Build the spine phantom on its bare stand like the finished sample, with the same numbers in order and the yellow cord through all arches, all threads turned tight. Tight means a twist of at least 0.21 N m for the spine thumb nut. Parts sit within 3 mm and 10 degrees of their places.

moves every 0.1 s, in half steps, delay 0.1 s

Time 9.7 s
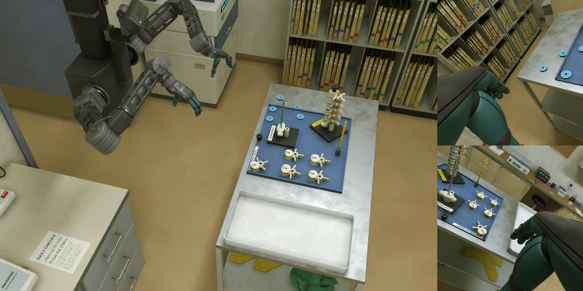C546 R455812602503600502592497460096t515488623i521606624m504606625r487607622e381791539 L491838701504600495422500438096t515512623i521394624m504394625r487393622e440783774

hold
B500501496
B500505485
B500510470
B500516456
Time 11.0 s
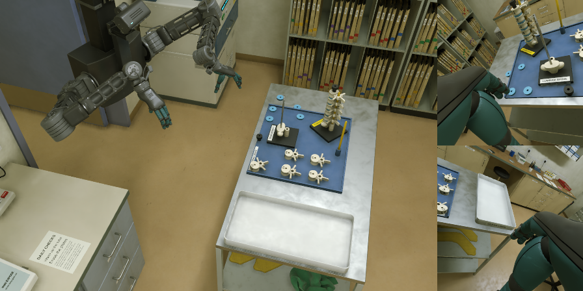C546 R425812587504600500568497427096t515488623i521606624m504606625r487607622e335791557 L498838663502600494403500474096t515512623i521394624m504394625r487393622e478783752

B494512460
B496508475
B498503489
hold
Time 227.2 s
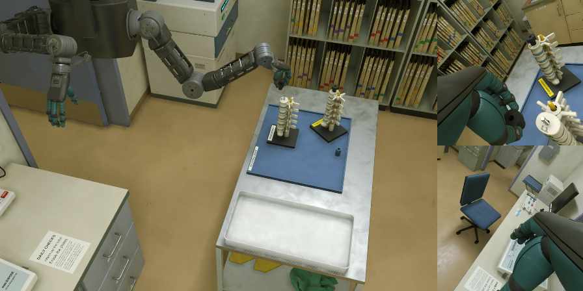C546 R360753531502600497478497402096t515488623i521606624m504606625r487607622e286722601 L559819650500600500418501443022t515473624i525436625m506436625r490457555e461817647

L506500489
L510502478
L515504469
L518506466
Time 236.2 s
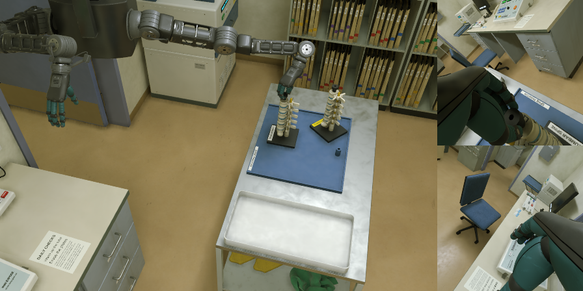C546 R360753531502600497478497402096t515488623i521606624m504606625r487607622e286722601 L564828642500600500563500578024t516473624i524433626m507434626r490457555e495775668

L500498504503432501500t500505499i499496499m500496499
L501496502503416501500t500503500e444606522
L499498503500402500500
L498500501500394500500
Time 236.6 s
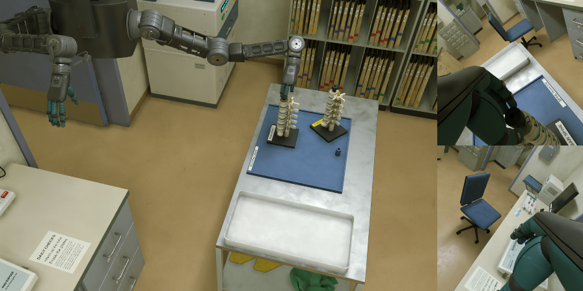C546 R360753531502600497478497402096t515488623i521606624m504606625r487607622e286722601 L564827643500600501520499598032t516477624i523429625m507430625r490457555e488791673

L498498501500390500500i500499500m500499500r500501502
L499498498500388500500
L499498498500388500500r500501504e432564464
L499498498500388500500t499500500i500501500r500501505
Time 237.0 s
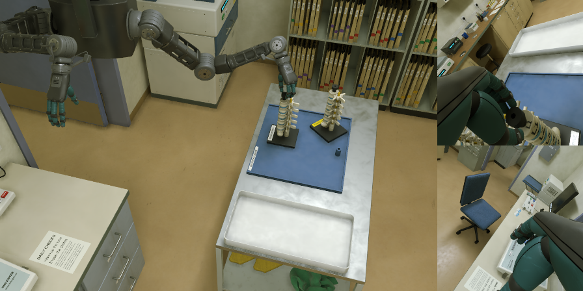C546 R360753531502600497478497402096t515488623i521606624m504606625r487607622e286722601 L564827643500600501443499582033t516477624i523428625m507429625r490458557e472810672

L499498498500388500500r500501506
L499500498500388500500r500501505
L501500497502388499500r500501504
L501500497503388501500
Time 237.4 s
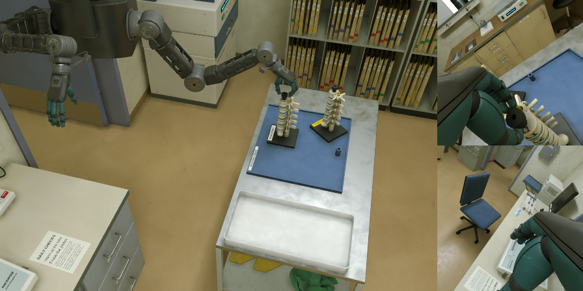C546 R360753531502600497478497402096t515488623i521606624m504606625r487607622e286722601 L563827643500600500401500514033t515477624i523429625m507429625r490460564e461819662

L501498497503386501500
L501498497503386501500
L502500499503388501500
L502500499503388501500
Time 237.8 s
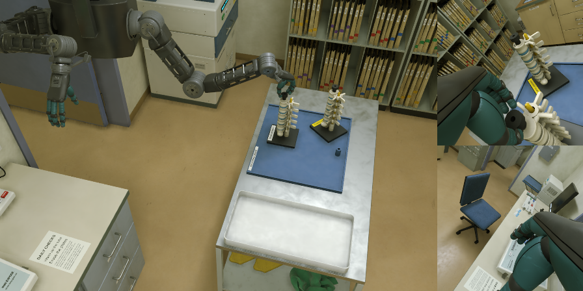C546 R360753531502600497478497402096t515488623i521606624m504606625r487607622e286722601 L563827643500600500429500430033t515477624i523429625m507429625r490460566e464814644

L502498499503388501500
L502498499503390501500
L503500501503394501500
L501500502502398499500e569394474
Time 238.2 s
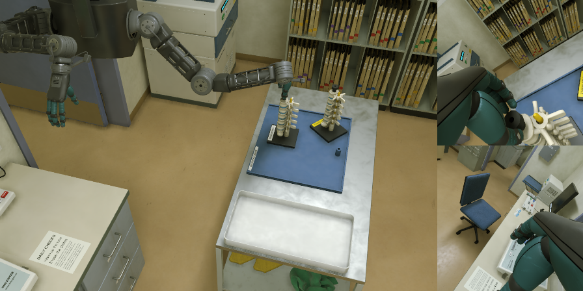C546 R360753531502600497478497402096t515488623i521606624m504606625r487607622e286722601 L564827642500600500491500400033t515477624i523429625m507429625r490460566e472803635

L501500502502404499500e567380484
L500502500500420500500e561386504
L502504499500436500500
L500504500500458500500
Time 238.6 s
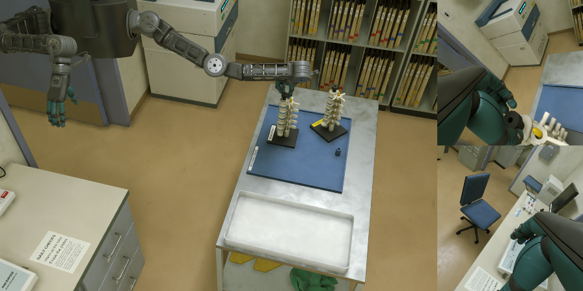C546 R360753531502600497478497402096t515488623i521606624m504606625r487607622e285722601 L564827643500600501557501418033t515477624i523429625m507429625r490460566e489774635

L498500501500482500500
L497502497
L499502498500500500500
L502500499
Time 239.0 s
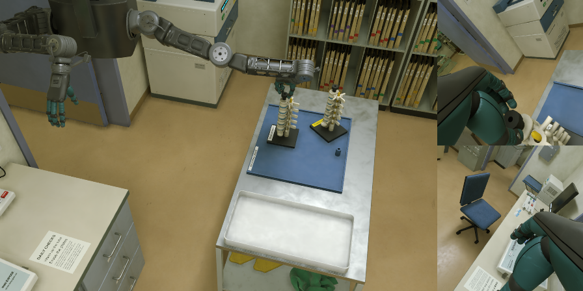C546 R360753531502600497478497402096t515488623i521606624m504606625r487607622e285722601 L564827643500600501564501423033t515477624i523429625m507429625r490460566e492770638

hold
hold
hold
L499500498500502500500t500495500i500505500m500505500
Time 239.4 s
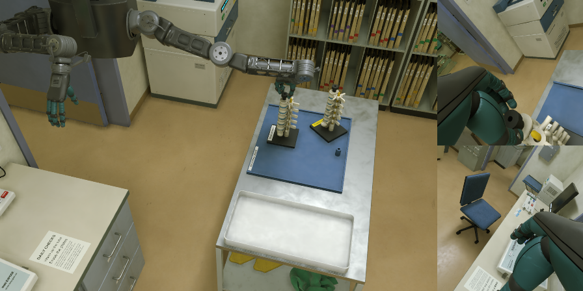C546 R360753531502600497478497402096t515488623i521606624m504606625r487607622e285722601 L564827643500600501564501423033t515477624i523429625m507429625r490460566e492770638

L497500497500506500500
L497500497500510500500t500495500i500505500m500505500
L497500499500514500500t500499500i500505500m500505500
L500502500500530500500t499501500i500505500m499500500e469540465
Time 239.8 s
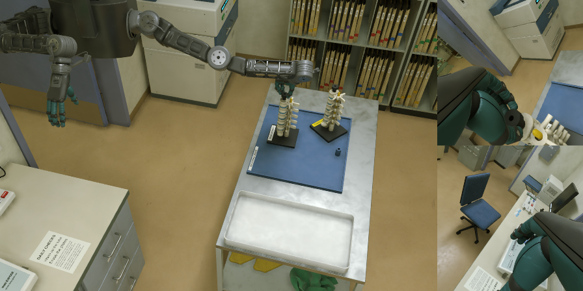C546 R360753531502600497478497402096t515488623i521606624m504606625r487607622e286722601 L564827643500600500559500419024t516473625i524434626m507434626r490460566e489775634

L500502500500548500500t499496499i500502499m500501499
L499502498500572500500t500489497i500502498m500503498r500499498
L499502498500592500500t501484496i499505498m500506498r500500497e420596461
L497500499500604500500i499506498r500500497
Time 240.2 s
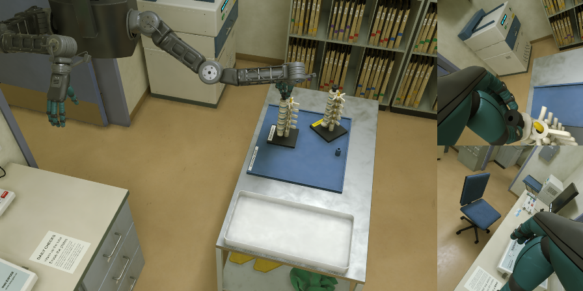C546 R360753531502600497478497402096t515488623i521606624m504606625r487607622e286722601 L564827642500600500514500401022t516472624i524435625m506434625r490459564e477790625

L498500501500610500500m500507498r500500497
L499500503500614500500t499487497r500500497
L499500503500614500500r500500497
L499500503500612500500e449558533
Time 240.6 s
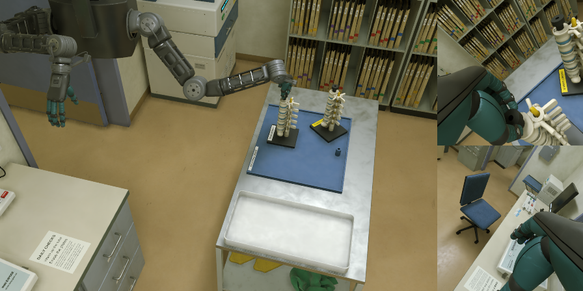C546 R360753531502600497478497402096t515488623i521606624m504606625r487607622e286722601 L563827642499600500438500422022t517471624i524435625m507435625r490460560e461807626

L499500503499612498500t499487496r500499497
L499500503499612498500
L500500504497612499500
L502500504498614501500t498487496i499507498r500499498
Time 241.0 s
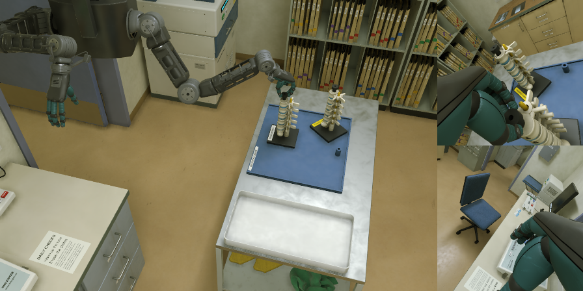C546 R360753531502600497478497402096t515488623i521606624m504606625r487607622e286722601 L563827642500600501402500481022t517471624i524435625m507434625r490459557e456814632

L502500504498614501500
L502500504498614501500
L502500504498614501500
L503500501498614501500
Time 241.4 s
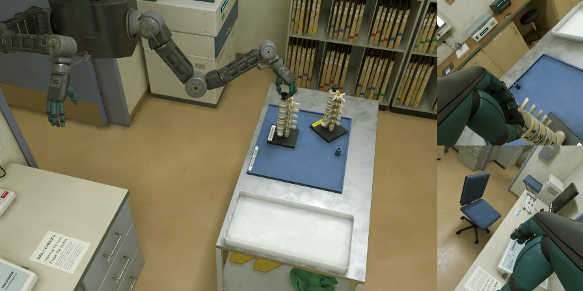C546 R360753531502600497478497402096t515488623i521606624m504606625r487607622e285722601 L563827642501600502426499567022t517471624i524435625m507434625r490458556e466814649

L503500501496612502500
L503498501497612503500
L503498501499614503500
L503498501498608501500
